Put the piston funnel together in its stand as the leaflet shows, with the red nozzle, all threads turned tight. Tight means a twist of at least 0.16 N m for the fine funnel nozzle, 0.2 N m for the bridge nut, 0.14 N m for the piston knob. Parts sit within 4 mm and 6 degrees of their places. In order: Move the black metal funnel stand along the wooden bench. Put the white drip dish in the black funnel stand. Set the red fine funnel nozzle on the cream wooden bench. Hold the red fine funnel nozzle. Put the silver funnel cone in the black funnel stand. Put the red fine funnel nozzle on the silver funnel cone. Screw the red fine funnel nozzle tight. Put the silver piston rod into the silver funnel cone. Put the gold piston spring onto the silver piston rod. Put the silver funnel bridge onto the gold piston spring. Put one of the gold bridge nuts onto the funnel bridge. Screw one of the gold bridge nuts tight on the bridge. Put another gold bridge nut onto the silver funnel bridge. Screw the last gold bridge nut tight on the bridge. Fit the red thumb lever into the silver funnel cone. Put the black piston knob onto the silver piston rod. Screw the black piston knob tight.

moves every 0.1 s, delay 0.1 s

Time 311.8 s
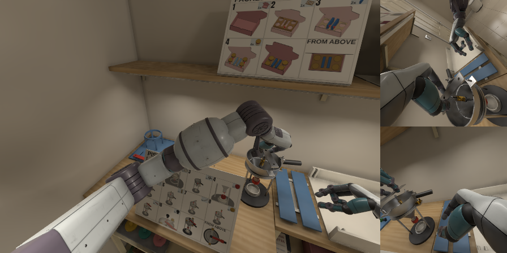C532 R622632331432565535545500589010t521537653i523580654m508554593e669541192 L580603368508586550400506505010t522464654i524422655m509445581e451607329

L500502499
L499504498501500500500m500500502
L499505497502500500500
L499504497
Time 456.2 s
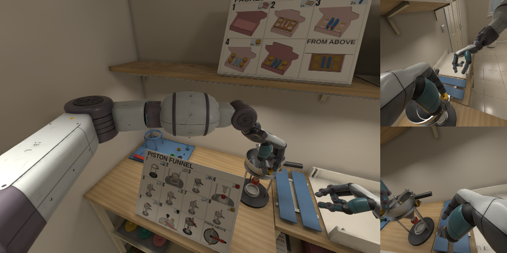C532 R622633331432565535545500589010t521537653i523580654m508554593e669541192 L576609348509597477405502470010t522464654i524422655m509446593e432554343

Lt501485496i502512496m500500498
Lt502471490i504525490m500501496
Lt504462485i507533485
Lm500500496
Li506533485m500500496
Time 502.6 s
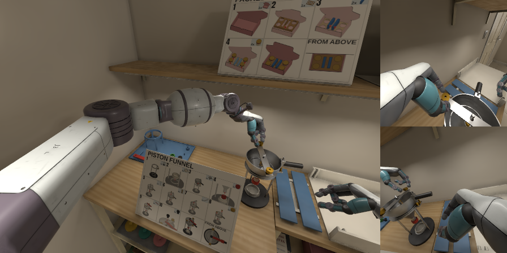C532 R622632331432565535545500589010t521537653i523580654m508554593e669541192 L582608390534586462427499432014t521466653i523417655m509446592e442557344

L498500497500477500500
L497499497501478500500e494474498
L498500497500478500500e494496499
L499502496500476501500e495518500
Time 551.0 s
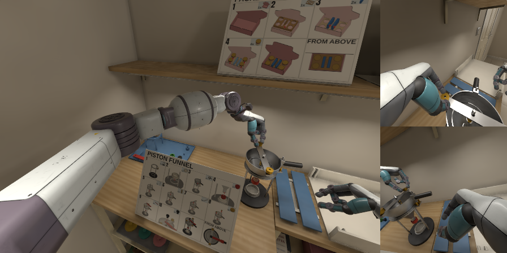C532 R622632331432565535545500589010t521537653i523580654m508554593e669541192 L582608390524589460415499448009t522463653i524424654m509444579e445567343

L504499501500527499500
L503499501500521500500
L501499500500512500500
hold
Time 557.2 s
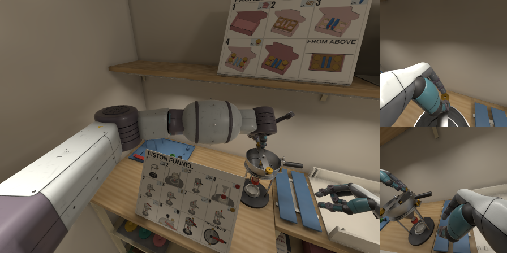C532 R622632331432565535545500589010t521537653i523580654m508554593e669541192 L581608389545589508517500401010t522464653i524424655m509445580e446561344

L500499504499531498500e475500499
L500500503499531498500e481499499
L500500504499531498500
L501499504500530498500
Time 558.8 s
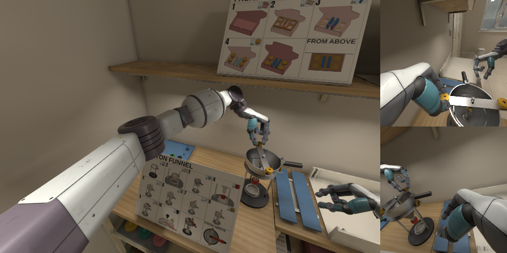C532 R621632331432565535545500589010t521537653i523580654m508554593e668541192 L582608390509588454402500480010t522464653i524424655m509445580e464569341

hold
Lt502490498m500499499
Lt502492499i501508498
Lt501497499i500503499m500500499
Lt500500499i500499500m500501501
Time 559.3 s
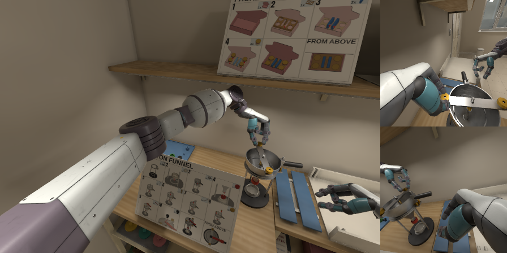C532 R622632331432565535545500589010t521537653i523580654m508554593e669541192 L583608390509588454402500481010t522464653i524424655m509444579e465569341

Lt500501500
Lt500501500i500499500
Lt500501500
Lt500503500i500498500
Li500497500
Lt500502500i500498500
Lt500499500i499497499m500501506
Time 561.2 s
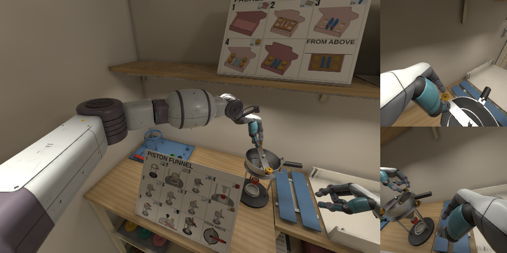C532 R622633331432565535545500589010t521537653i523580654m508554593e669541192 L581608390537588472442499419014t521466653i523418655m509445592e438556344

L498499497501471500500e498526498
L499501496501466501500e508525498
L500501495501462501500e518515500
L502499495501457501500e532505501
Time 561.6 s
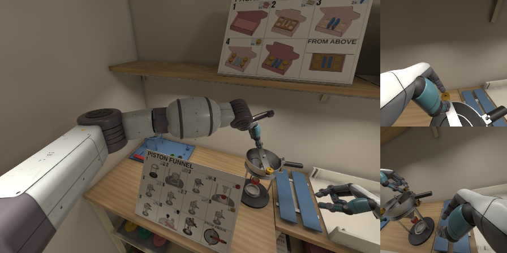C532 R622632331432565534545500589010t521537653i523580654m508554593e669541192 L581608389546588491482499402013t522466653i523418655m509445592e436563343

L502502494500452502500e549502501
L503500494500451502500e559501499
L503500495501456503500e561501496
L503501496501469503500e547501495
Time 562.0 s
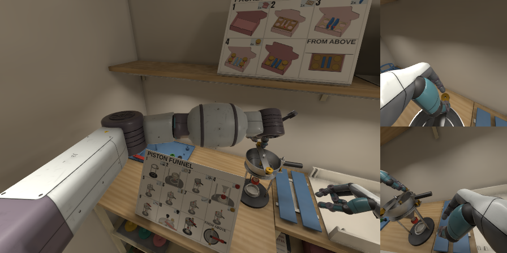C532 R622632331432565535545500589010t521537653i523580654m508554593e669541192 L581608388544588520544498410014t521466653i523418655m509445592e452565343

hold
L499500500500495502500
hold
hold
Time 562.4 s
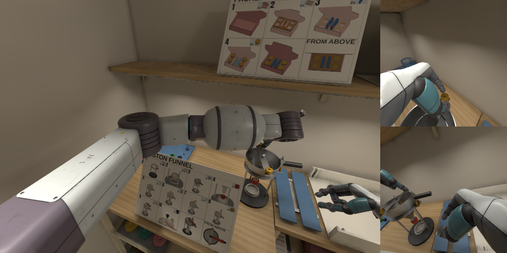C532 R622633331432565535545500589010t521537653i523580654m508554593e669541192 L581608388537588529562500421014t521466653i523418655m509445592e463566342

Li500499500
Li500503500
L501500500i500504500
hold
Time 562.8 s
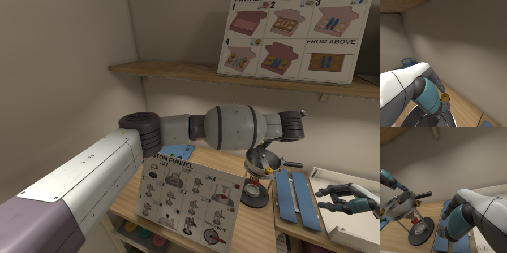C532 R622632331432565535545500589010t521537653i523580654m508554593e669541192 L581608388537588529562500421014t521466653i523419655m509445592e464566342

Li501504500
Li501504500
Li499500500
Lt500494499i500503499m500500499
Lt501490498i501508498m500501496
Lt501488497i502511497
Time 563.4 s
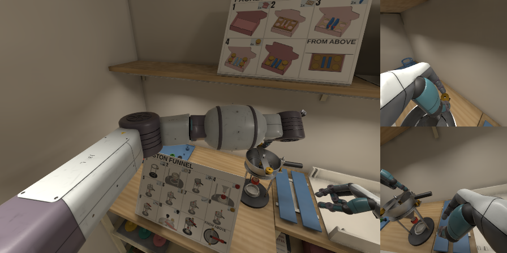C532 R622632331432565535545500589010t521537653i523580654m508554593e669541192 L581608388537588529562500421012t521466653i523422655m509445592e464566342

Lm500500496
Lt501488498i502511497m500500496
Lm500500496
Lm500500496
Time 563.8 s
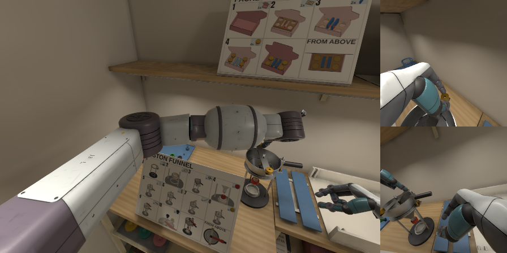C532 R622632331432565535545500589010t521537653i523580654m508554593e669541192 L581608388537588529562500421009t521464653i524423655m509446587e464566342

Lm500500496
L500500501500505500500
L499500502500512500500t502489497m500500496
L498500502500520500500
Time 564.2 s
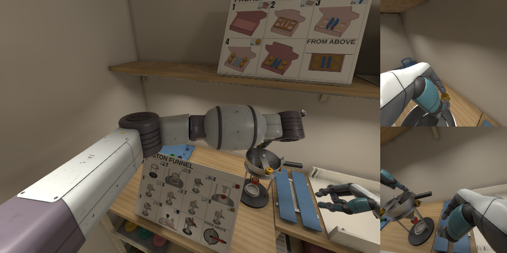C532 R622632331432565535545500589010t521537653i523580654m508554593e669541192 L581608388537588528560500420009t521463653i524423655m509446582e463566342

L498500503500525499500e465497504
L498500504500527499500m500499499
L498500504500528499500
L499500504499528499500e466499500
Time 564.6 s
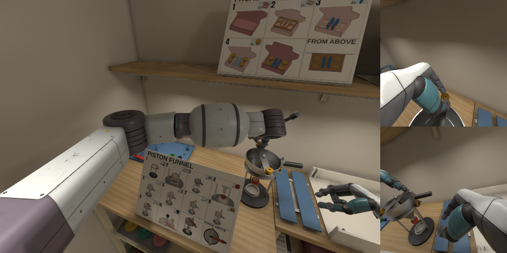C532 R622632331432565535545500589010t521537653i523580654m508554593e669541192 L581608388544589515532501405009t523464653i524424655m509445579e451565343

L500500504499528499500e470498499
L500499503499528499500e474498499
L500500503500528498500
L500500503500528498500
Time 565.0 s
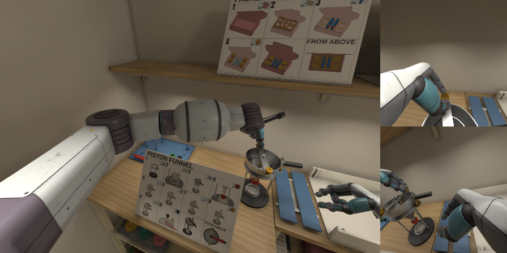C532 R622632331432565535545500589010t521537653i523580654m508554593e669541192 L581609389545589497493500400009t523464653i524424655m509445579e440564343

L500499504499528498500e489497499
L501499504499528499500
L502499504500528499500
L502500503500528499500
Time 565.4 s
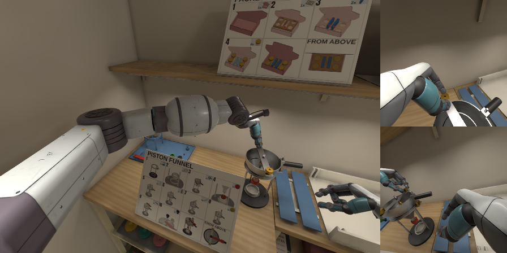C532 R622632331432565535545500589010t521537653i523580654m508554593e669541192 L581609389541589479456499410009t523464653i524424655m509445579e436563343

L502499503499528499500
L503499503499528499500
L503499503499528499500t499489497
L504499502500528499500
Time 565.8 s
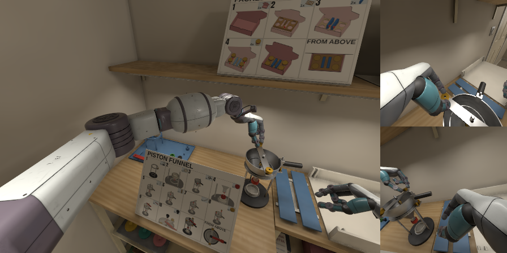C532 R622632331432565535545500589010t521537653i523580654m508554593e669541192 L582609390530589465425499434009t523464653i524424655m509445579e442568343

L504499502500528499500
L503499501500526499500e544499498
L503499500499523500500
L502499500499516500500
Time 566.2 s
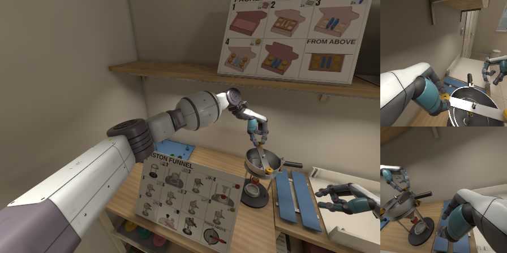C532 R622632331432565535545500589010t521537653i523580654m508554593e669541192 L582609390516589456406500467009t523463653i524424655m509445579e457572342

hold
hold
hold
L499499500500501500500
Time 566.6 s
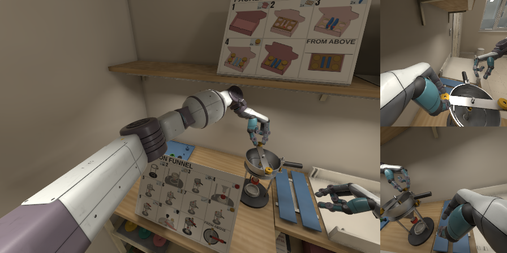C532 R622633331432565535545500589010t521537653i523580654m508554593e669541192 L583609390509588454402500480009t523463653i524424655m509445579e465570341

L500499500
hold
Lt499493498i501508498
Lt499498499i500502499
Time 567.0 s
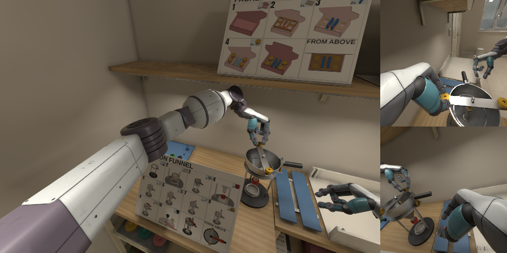C532 R622633331432565535545500589010t521537653i523580654m508554593e669541192 L583609390509588454402500481009t523463653i524424655m509445579e466570341

Lt500501500i500499500
hold
Lt500501500
Li500499500
Lt501504500i500497500
Li499495500
Lt500503500m500501503
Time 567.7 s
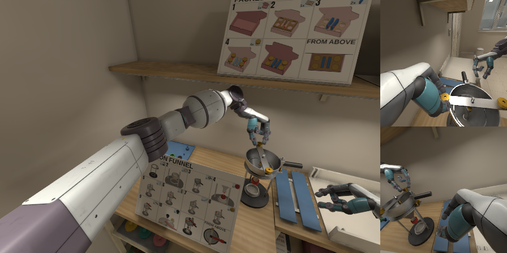C532 R622633331432565535545500589010t521537653i523580654m508554593e669541192 L583609390509588454402500481014t523467653i524420655m509445579e466570341

Lt499500500m500501507
Lm500502509
Lm500501509
L500500500500499500500t499500500m500500506
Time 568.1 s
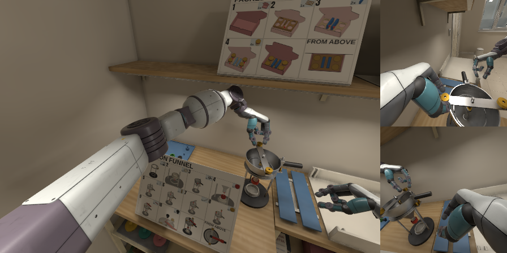C532 R622633331432565535545500589010t521537653i523580654m508554593e669541192 L583609390509588454402500481016t522468653i523417655m509447587e466570341

L500500500500497500500
L499499500500493500500m500499502
L498499500500488500500
L497498499500483500500m499499502
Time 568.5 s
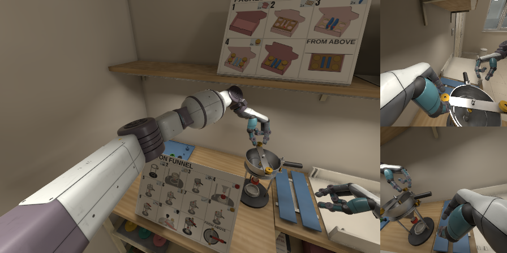C532 R622633331432565535545500589010t521537653i523580654m508554593e669541192 L583608390512588455403500475016t522468653i523416655m509446592e463571341

L497499499500481500500e464498504
L497498499500481500500m500500501
L497498499500481500500
L498498498500481500500
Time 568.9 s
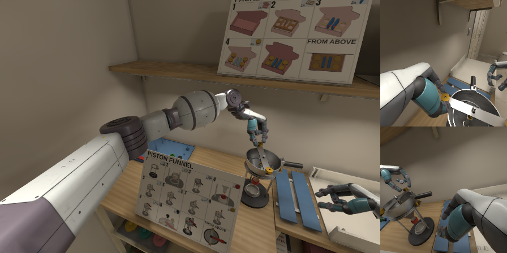C532 R622632331432565535545500589010t521537653i523580654m508554593e669541192 L582608390523588459413499450017t522468653i523416655m508446593e451570342

L498499498500480500500
L498499498501481500500
L499497498502482502500e486476502
L501497497502483505500
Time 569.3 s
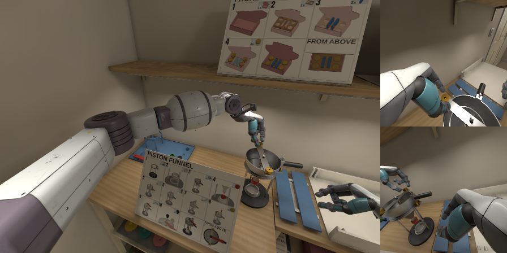C532 R622632331432565535545500589010t521537653i523580654m508554593e669541192 L582607390533589467430500429016t522468653i523416655m509446593e440566343

L502495497503483508500
L502497497503483510500
L502496497504483510500
L502495497504483510500
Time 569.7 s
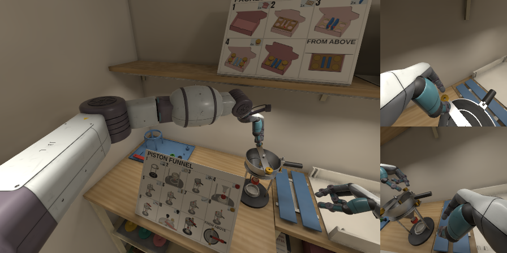C532 R622632331432565535545500589010t521537653i523580654m508554593e669541192 L582606389530593479449496414016t522468653i523416655m509446593e440554344

L503495497504484510500
L503495498504484511500e526475499
L503496497504484511500e529476498
L503496498504483511500e531478497
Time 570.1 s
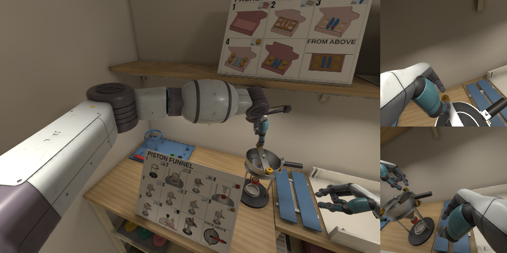C532 R622632331432565535545500589010t521537653i523580654m508554593e669541192 L583604389521597490471496404016t522468653i523416655m509446593e448545344

L503496498503483511500e533481496
L503496498503484511500e536483495
L503495498504484511500e537484494
L503497497504485510500
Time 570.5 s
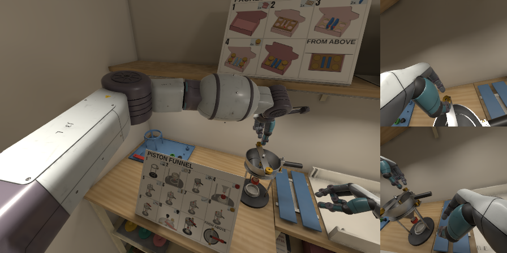C532 R622632331432565535545500589010t521537653i523580654m508554593e669541192 L583602388509600498494499400016t522468653i523416655m509446593e460537343

L503497498503488508500
L502498499502492506500e520502496
L500499499
hold
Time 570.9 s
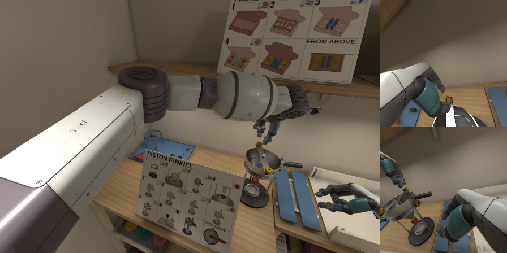C532 R622632331432565535545500589010t521537653i523580654m508554593e669541192 L583601388500600503510503401016t522468653i523416655m509446593e471535341

hold
L500500500
hold
hold
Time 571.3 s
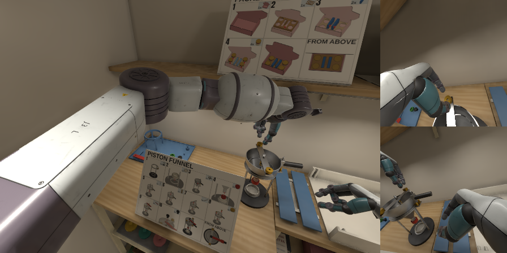C532 R622632331432565535545500589010t521537653i523580654m508554593e669541192 L583601388500600503510503401016t522468653i523416655m509446593e472535340

hold
L500501500
hold
hold
hold
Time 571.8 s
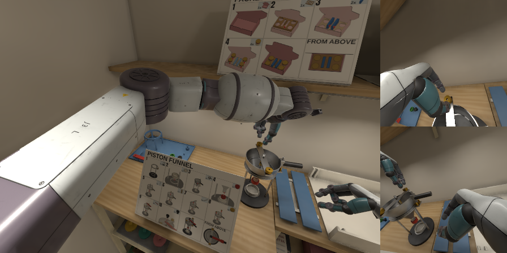C532 R622632331432565535545500589010t521537653i523580654m508554593e669541192 L583602388500600503510503401016t522468653i523416655m509446593e472535340

Li500499500
Lt500506501i500492501m499500505
Lt499520503i501479502m498495526
Lt500534501i501464500m497468552
Lt500537498i503464497m498438553
Lt501528496i503480497m499431532
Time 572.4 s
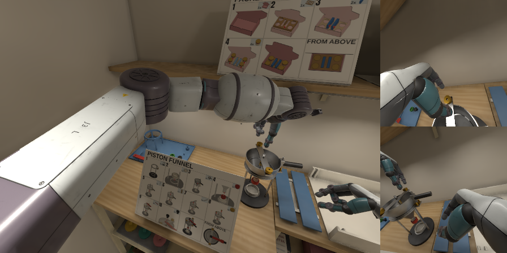C532 R622632331432565535545500589010t521537653i523580654m508554593e669541192 L583601388500600503510503401049t521486656i524395657m507440622e472535340

Li506489498m499461511
Lm500479500
hold
Lt500498501i500505501m500501499
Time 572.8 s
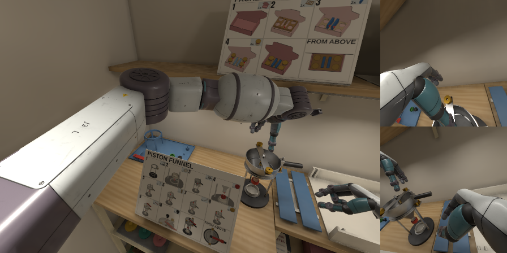C532 R622632331432565535545500589010t521537653i523580654m508554593e669541192 L583601388500600503510503401119t522514652i529371654m506376656e472535340

Lt500495501i500509501m500508499
Lt500491502i500511501m500512500
Lt500489501i500511500m500511500
Lt500489501i500510500m500511501
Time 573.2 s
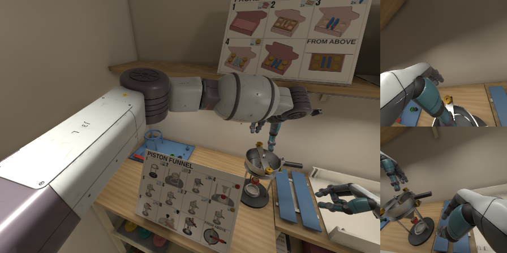C532 R622632331432565535545500589010t521537653i523580654m508554593e669541192 L583601388500600503510503401110t522510653i530380655m506379654e472535340

Li500511500m500511500
Li500510500m500511500
Lt499498498i500511500m500511500
Lt499495499i500511500m500511500
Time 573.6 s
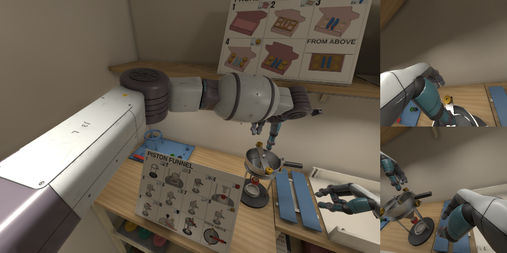C532 R622632331432565535545500589010t521537653i523580654m508554593e669541192 L583601388500600503510503401084t522498654i530393655m506393655e472535340

Lt500492499i500511500m500511500
Lt500490500i500511500m500511500
Lt500489500i500511500m500511500
Lt500489500i500511500m500511500
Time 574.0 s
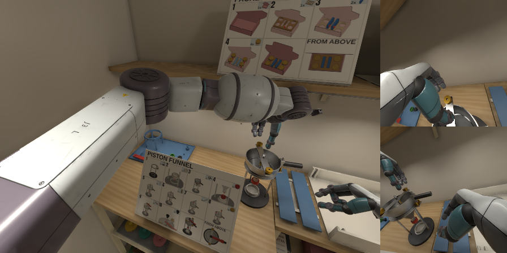C532 R622632331432565535545500589010t521537653i523580654m508554593e669541192 L583601388500600503510503401063t522490653i530407655m506407655e472535340

Lt500489500i500506500m500506500
Lt500489500i500504500m500504500
Lt500489500
Lt500493500
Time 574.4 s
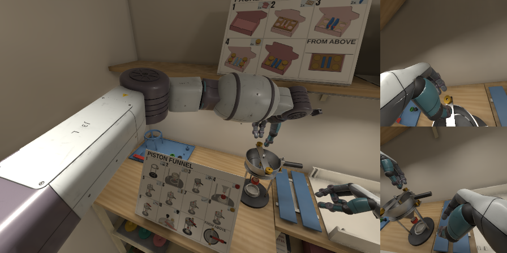C532 R622632331432565535545500589010t521537653i523580654m508554593e669541192 L583601388500600503510503401040t521477653i530417655m506417655e472535340

Lt501491498i500507498m500504498
Lt500499500i500501500m500500499
Lt500497500i500499500m500499500
Lt500494499i500502499m500501500
